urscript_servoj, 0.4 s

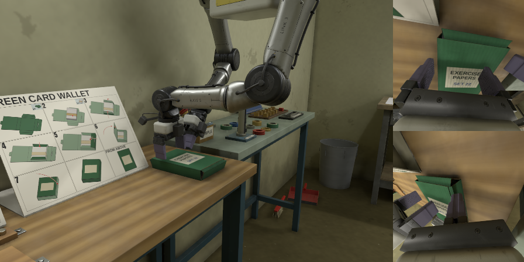R joints -37 20 -27 108 -12 -34 107, 168 -155 49, 50 22 -84, -77 -33 -55, 0. L joints 13 0 -64 80 18 -86 -5, 273 -84 64, -10 -5 -99, -91 -39 11, 94. Torso joints 637. Base. Camera 737 812 363, -52 -82 -23, -85 53 1
servoj([-0.6530, 0.3550, -0.4672, 1.8807, -0.2065, -0.5882, 1.8720]) # right
rq_move(255) # right
servoj([0.2248, 0.0052, -1.1221, 1.3954, 0.3154, -1.4931, -0.0787]) # left
rq_move(1) # left
set_torso([0.637])
set_base([0.000, 0.000, 0.0000])

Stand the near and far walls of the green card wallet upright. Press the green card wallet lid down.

servoj([-0.5516, 0.3994, -0.4991, 1.9542, -0.0682, -0.8884, 1.8301]) # right
rq_move(151) # right
servoj([0.1247, 0.2070, -1.1370, 1.6633, 0.2615, -1.5273, -0.0385]) # left
set_base([0.000, 0.000, 0.0001])
